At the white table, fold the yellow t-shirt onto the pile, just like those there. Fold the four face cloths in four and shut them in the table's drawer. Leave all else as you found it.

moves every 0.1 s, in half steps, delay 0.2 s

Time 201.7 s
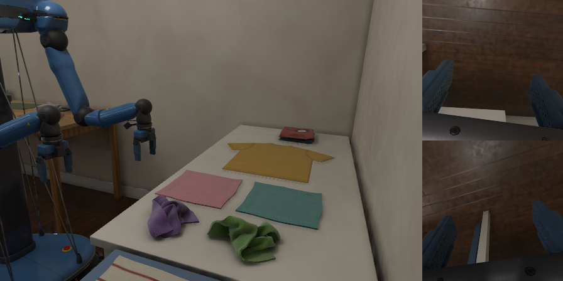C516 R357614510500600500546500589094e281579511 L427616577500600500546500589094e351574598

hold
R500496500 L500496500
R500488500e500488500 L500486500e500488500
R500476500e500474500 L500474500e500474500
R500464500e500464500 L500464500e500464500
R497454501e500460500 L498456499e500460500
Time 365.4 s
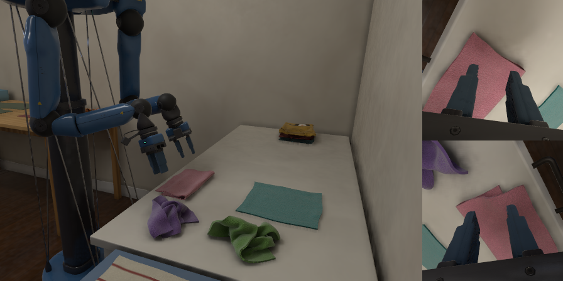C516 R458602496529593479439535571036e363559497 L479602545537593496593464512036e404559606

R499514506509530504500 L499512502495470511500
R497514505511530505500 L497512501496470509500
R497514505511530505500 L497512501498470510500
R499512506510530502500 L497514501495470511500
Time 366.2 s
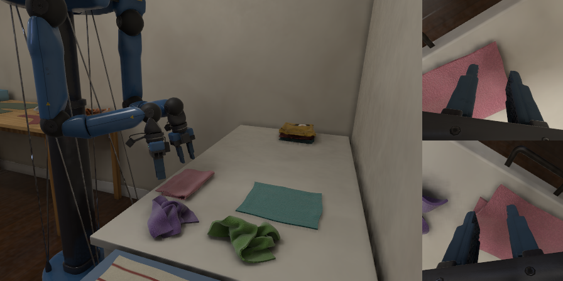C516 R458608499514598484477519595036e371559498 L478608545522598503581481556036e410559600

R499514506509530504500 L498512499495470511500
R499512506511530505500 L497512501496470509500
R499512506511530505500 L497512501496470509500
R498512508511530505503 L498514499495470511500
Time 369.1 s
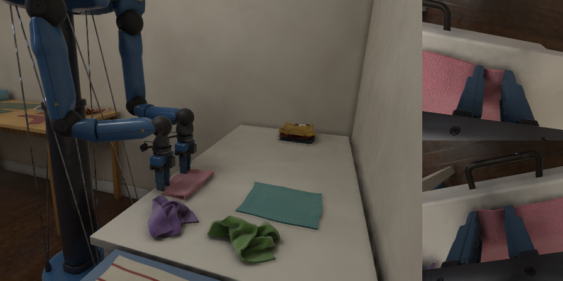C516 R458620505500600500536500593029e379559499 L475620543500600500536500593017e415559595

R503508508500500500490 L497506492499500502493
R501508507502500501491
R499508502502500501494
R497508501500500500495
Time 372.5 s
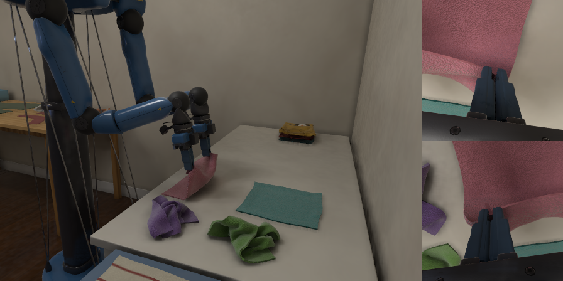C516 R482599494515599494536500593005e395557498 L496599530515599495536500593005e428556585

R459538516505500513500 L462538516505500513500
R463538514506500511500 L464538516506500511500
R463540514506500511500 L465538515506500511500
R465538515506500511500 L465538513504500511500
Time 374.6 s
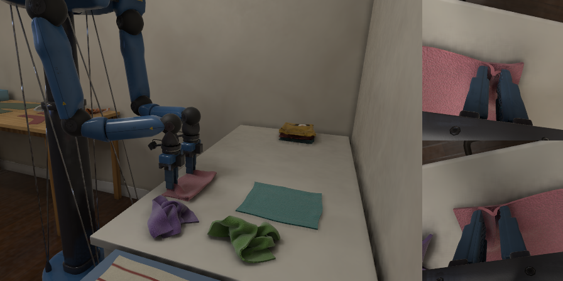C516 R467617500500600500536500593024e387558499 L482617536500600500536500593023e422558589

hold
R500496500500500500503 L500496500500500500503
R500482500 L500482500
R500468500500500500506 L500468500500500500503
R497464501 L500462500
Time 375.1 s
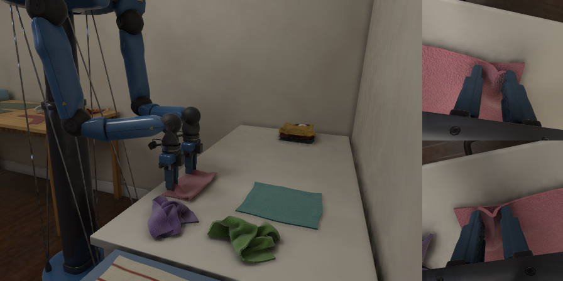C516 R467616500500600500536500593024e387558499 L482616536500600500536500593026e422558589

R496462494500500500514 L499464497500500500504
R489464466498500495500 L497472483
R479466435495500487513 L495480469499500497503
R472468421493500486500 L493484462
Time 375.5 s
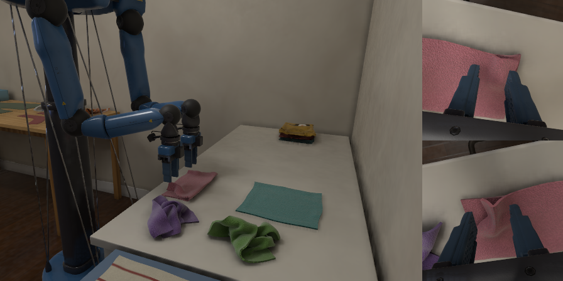C516 R466608498501600500536500593043e387558498 L482609535500600499536500593033e422558589

R473466419493500486513 L492484461499500497503
R475466420493500486500 L493484464
R475468420493500486513 L495484463499500497503
R474468422493500486500 L495484463
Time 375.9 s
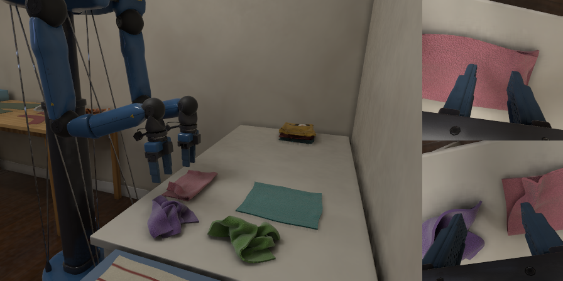C516 R460599479514599495536500593068e376559498 L480604526502600499536500593039e425557585

R474466422493500486513 L493484464499500497503
R472466421493500486500 L493484464
R477468426495502487500 L494486466499500497500
R485482456496502494500 L497490477
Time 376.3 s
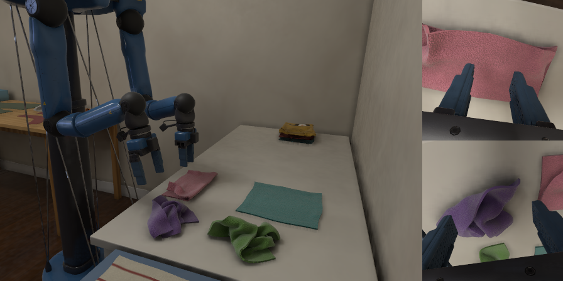C516 R454592461525596491536500593094e371559499 L479601518504600499536500593045e426556580

R495494487496500498500 L499496493
hold
hold
R500500500
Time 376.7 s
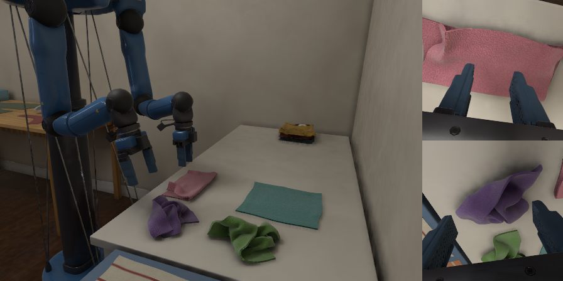C516 R452589455528595489536500593094e371559500 L478600515505600498536500593045e427555578

L500502496
L499514469501500503500
L498528442500500504500
L498534433500500504500
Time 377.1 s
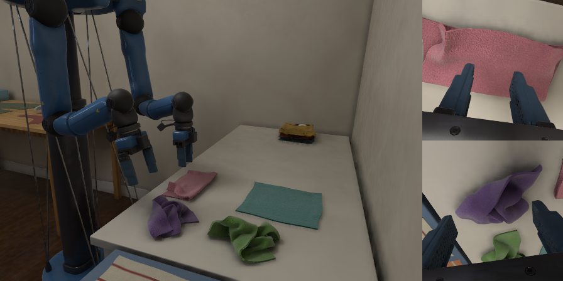C516 R452589455528595489536500593094e371559500 L478601512504600498536500593045e428554576

L496534432503500503500
L497532430503500503500
L496530437500500504500
L497516463
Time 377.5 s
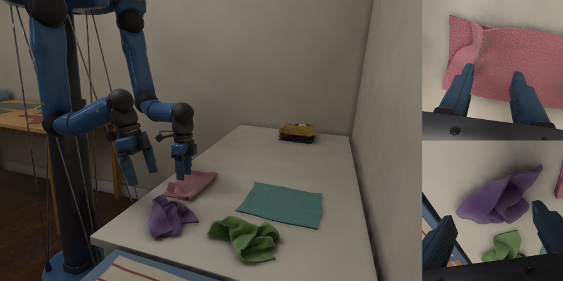C516 R453590455528595489536500593094e371559500 L478609497501600500536499593045e434549564

L499504488
hold
hold
hold
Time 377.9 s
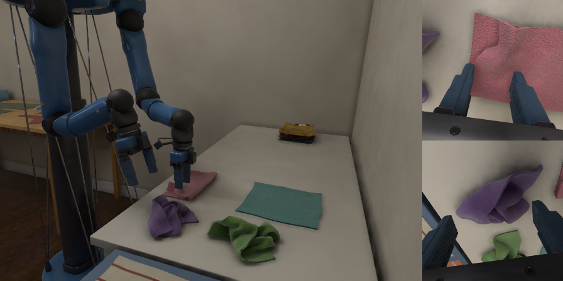C516 R453590455528595489536500593094e371559500 L477611492500600500536500593045e435546560

hold
L503514497
L511542496
L510546498
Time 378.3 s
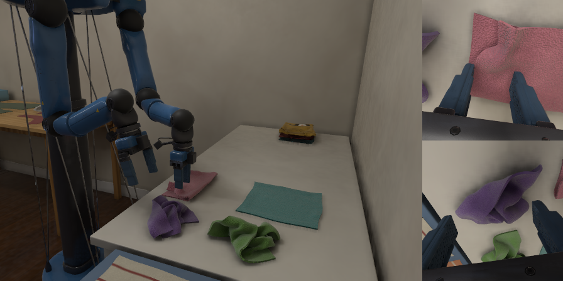C516 R452590455528595489536500593094e371559500 L478613492500600500536500593045e436546559

L504524500
hold
L500502500
L500506500
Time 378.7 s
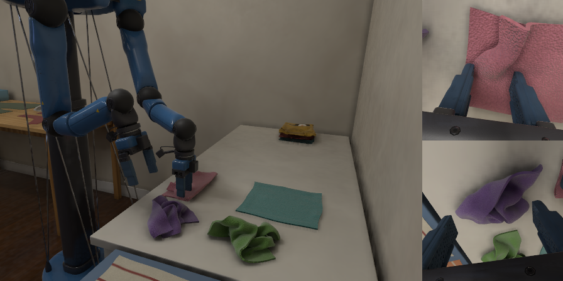C516 R453590455528595489536500593094e371559500 L479619491500600500536500593045e437545558

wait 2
L500504500
L500506500500500500490
L500504500500500500490
L499504502500500500490
hold
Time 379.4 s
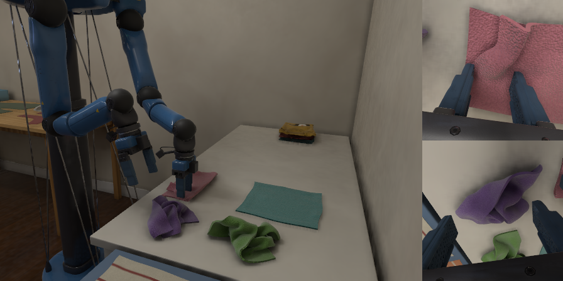C516 R452589455528595489536500593094e371559500 L479619491500600500536500593045e437544557

L500506500
hold
L500504500500500500492
L500506500
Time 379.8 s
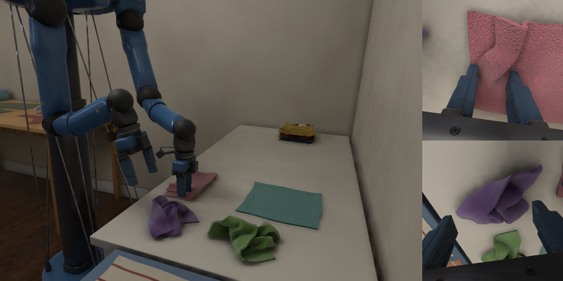C516 R452589455528595489536500593094e371559500 L479619491500600500536500593036e437544557

hold
hold
L499506502500500500490
hold
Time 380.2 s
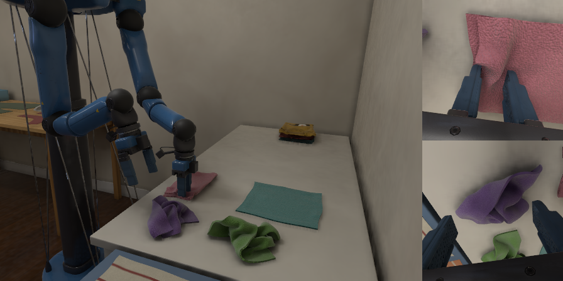C516 R452589455528595489536500593094e371559500 L479619491500600500536500593029e437544557

hold
hold
L499504502500500500490
L499506502500500500490
hold
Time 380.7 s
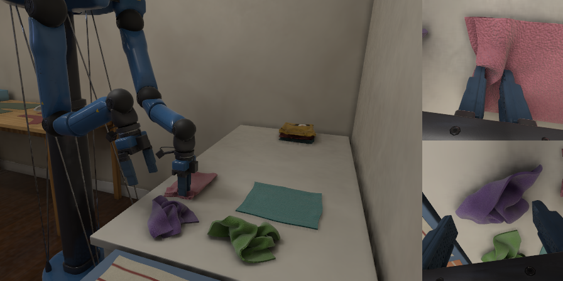C516 R452589455528595489536500593094e371559500 L479619491500600500536500593013e437545558

hold
L499506502502500501493
L499506502502500501493
hold
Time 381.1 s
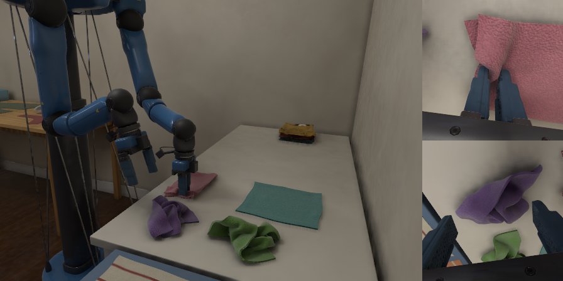C516 R452589455528595489536500593094e371559500 L479619491500600500536500593009e437544557

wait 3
L501494503495500502500
L500484504491502505500
L502478505489502504500
L504472506489500504500
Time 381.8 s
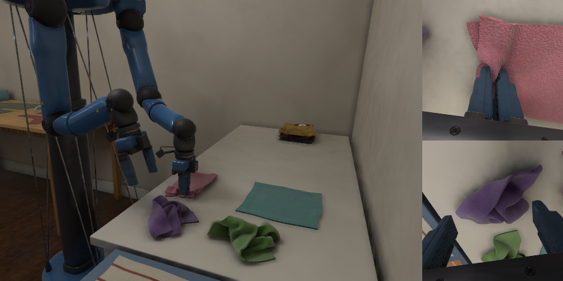C516 R452590455528595489536500593094e371559500 L479618492499600498536503593008e437546560

L503472512489500504500
L504472515487500505500
L507472519487500505500
L507472519487500505500
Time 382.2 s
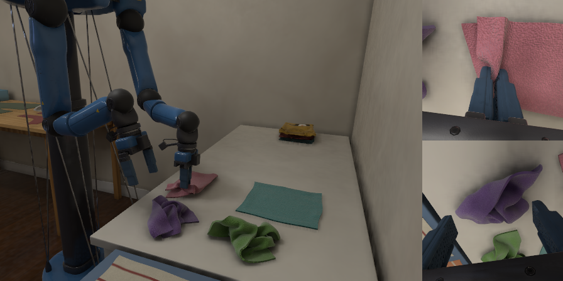C516 R453590455528595489536500593094e371559500 L480612494496599489536512592007e435549566

L508472517487500505500
L506474516487500505500
L504484511
hold
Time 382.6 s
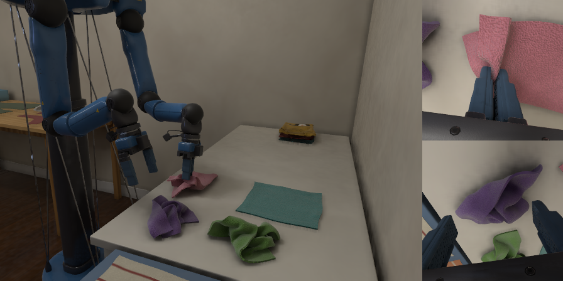C516 R453590455528595489536500593094e371559500 L481607497492598480536521591007e435551570

hold
L499498497499500502500
hold
L500500500
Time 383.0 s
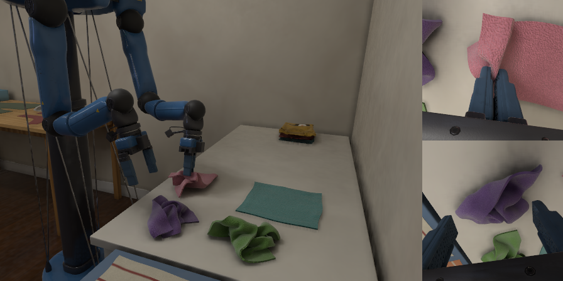C516 R452590455528595489536500593094e371559500 L482605499491597477535525590007e434552572

hold
hold
hold
L504492511492500503500
L508484521484498506500
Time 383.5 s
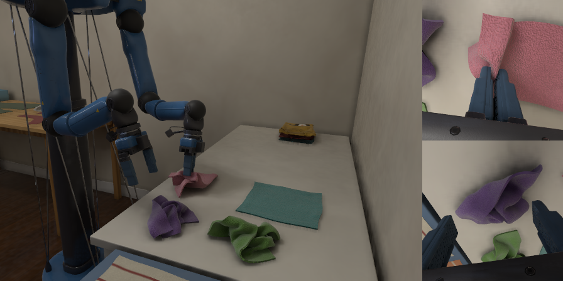C516 R452590455528595489536500593094e371559500 L482605498491597476535525590007e434552572

L511484525484498506500
L509486524483500508500
L510490527479500508500
L511494529476500509500
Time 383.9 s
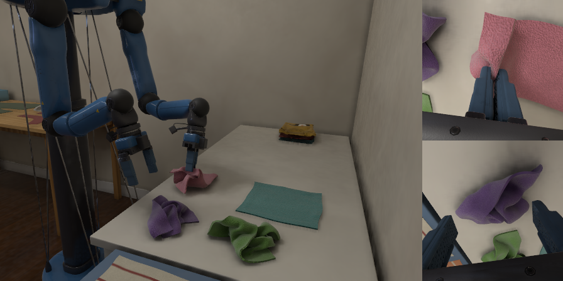C516 R452590455528595489536500593094e371559500 L484601503486593465533538586007e433554578

L513496530476500509500
L512498532476500509500
L512504532475500511500
L511512529473500510500
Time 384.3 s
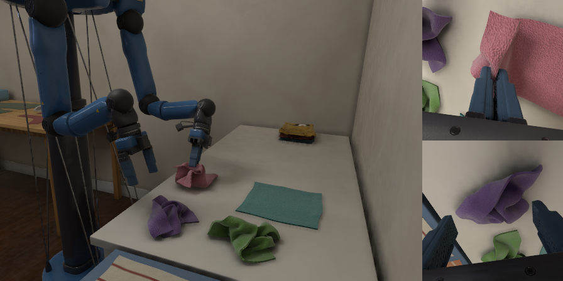C516 R452590455528595489536500593094e371559500 L486600509481585450531553579007e432555584

L512514527473500510500
L510514527475500511500
L508516521475500511500
L506520516478500510500
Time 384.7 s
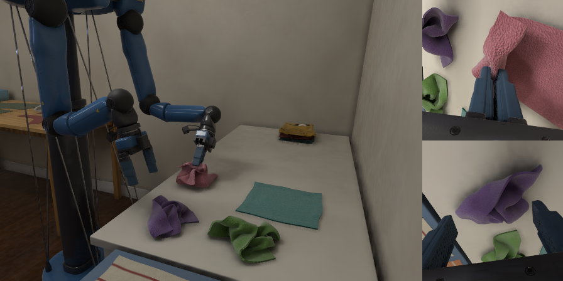C516 R452590455528595489536500593094e371559500 L489603516474570433525572565007e432556590

L507520514479500508500
L505518513480498506500
L502510510488498503500
hold
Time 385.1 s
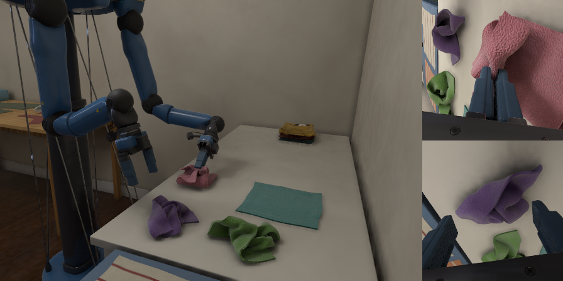C516 R453590455528595489536500593094e371559500 L490608520471556422520583552007e434556591

hold
hold
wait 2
L504502506497502503500
L506506511491502505500
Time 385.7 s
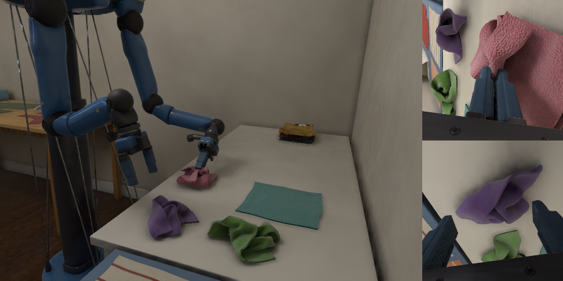C516 R452590455528595489536500593094e371559500 L490608520471554421520584551007e434556591

L507506514489502506500
L505506513491502505519
L503500508495500502500
hold
